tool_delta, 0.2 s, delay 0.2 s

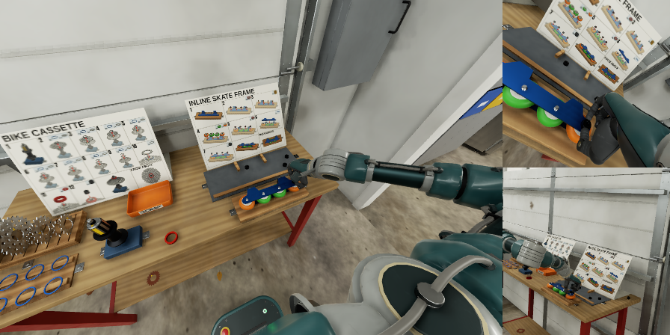R 167 524 395, 0 100 0, -37 0 93, 7, tips 18 32 106, 18 62 108, 6 45 63, -10 42 56, -22 42 51. Base. Head -23 48. Camera 576, 0 74 67, 100 0 0

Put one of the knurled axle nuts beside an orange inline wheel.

R501499501500500590493t501504498i501494497m500500500r500500501l501499501 B500500500 E501500
